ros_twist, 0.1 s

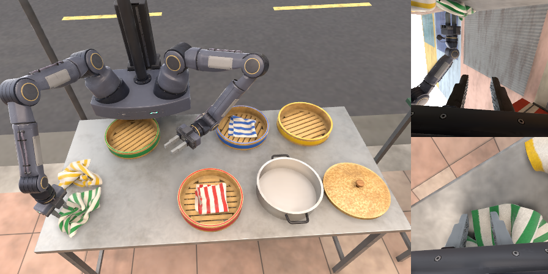R 563 -325 757, -2 1 -100, -90 43 2, 33. L 401 140 913, 62 -79 0, 79 62 1, 34. Base. Camera 1113 254 1796, -65 3 -76, 7 100 -2

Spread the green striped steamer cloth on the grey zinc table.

right_twist: {linear: {x: 0.005, y: 0.000, z: -0.010}, angular: {x: 0.00, y: 0.00, z: 0.00}}
right_gripper: {position: 0.033}
left_twist: {linear: {x: 0.000, y: 0.000, z: 0.000}, angular: {x: 0.00, y: 0.00, z: 0.00}}
left_gripper: {position: 0.034}
cmd_vel: {linear: {x: 0.000, y: 0.000}, angular: {z: 0.00}}
